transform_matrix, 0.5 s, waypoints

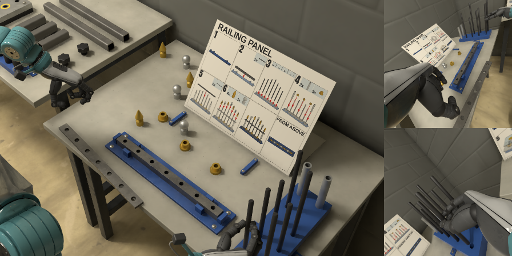R 488 -443 149, 95 29 -9, 30 -96 0, 6, tips 15 36 124, 24 57 125, 6 57 125. L 457 148 171, -15 -21 -97, -82 58 0, 23, tips 17 -20 107, 16 -74 108, 6 -43 74. Base. Camera -44 -760 1117, 51 47 -73, 67 -74 0
right matrix: 0.088 0.296 0.951 0.488 0.026 -0.955 0.294 -0.443 0.996 -0.001 -0.092 0.149; gripper: 0.006; thumb: 0.015 0.036 0.124; index: 0.024 0.057 0.125; middle: 0.006 0.057 0.125
left matrix: -0.559 -0.816 -0.148 0.457 -0.788 0.579 -0.210 0.148 0.257 -0.001 -0.967 0.171; gripper: 0.023; thumb: 0.017 -0.020 0.107; index: 0.016 -0.074 0.108; middle: 0.006 -0.043 0.074
base: 0.000 0.000 0.000

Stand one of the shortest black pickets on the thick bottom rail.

right matrix: 0.059 0.709 0.703 0.507 0.063 -0.705 0.706 -0.261 0.996 0.002 -0.086 0.159; gripper: 0.000; thumb: 0.018 0.058 0.115; index: 0.022 0.046 0.121; middle: 0.005 0.047 0.120
left matrix: -0.559 -0.816 -0.148 0.456 -0.788 0.579 -0.210 0.148 0.257 -0.001 -0.967 0.171; index: 0.016 -0.074 0.109
